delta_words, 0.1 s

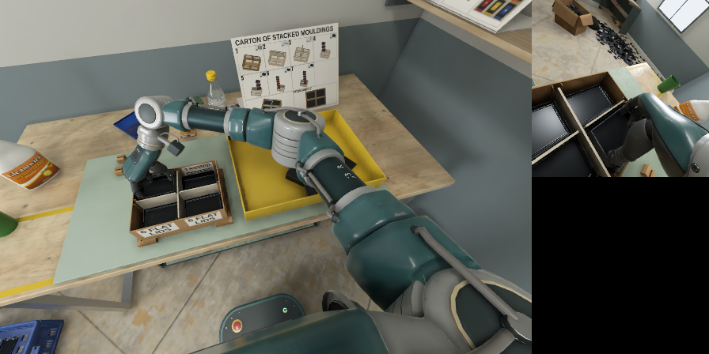R -311 499 306, 1 100 -1, -75 1 -67, 49, tips 9 1 124, 16 87 126, 6 44 74, -10 40 66, -22 39 60. Base. Camera 579, 0 83 56, 100 0 0

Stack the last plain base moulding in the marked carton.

R down 5 near 1 tipaway 0 open 17t499488497i500509499m500500500r500500499l500499500 B500500500
